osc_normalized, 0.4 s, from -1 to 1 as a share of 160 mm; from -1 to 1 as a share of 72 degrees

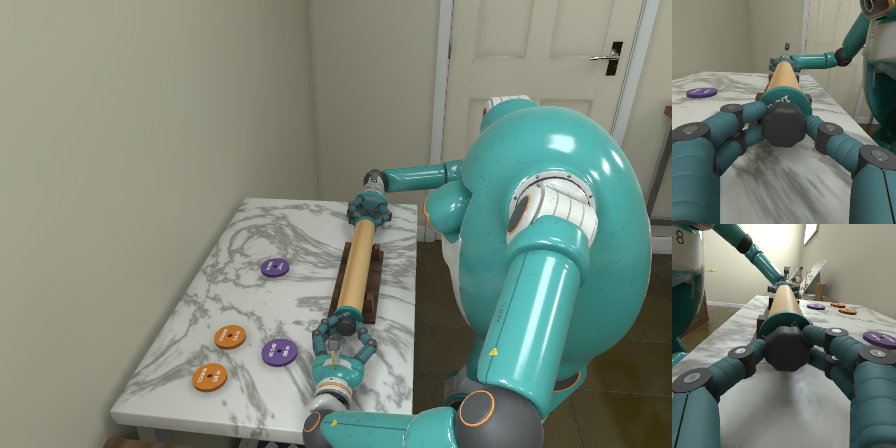R 331 -208 52, 1 100 1, 99 -2 15, 30, tips 0 -22 145, 12 24 147, -12 26 146. L 339 198 53, -1 -100 1, -100 1 -2, 31, tips 0 25 145, 12 -23 146, -12 -23 146. Base. Camera 234 934 721, 13 -85 -51, -99 -14 -3

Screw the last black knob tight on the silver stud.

[0.000, 0.000, 0.002, 0.003, 0.483, 0.006, 0.77, 0.000, 0.030, -0.009, 0.000, -0.028, -0.006, 0.000, -0.021, -0.006, 0.000, 0.003, -0.001, -0.003, -0.487, 0.010, 0.76, 0.000, -0.020, -0.007, 0.000, 0.011, -0.003, 0.000, 0.016, -0.004, 0.000, 0.000, 0.000]
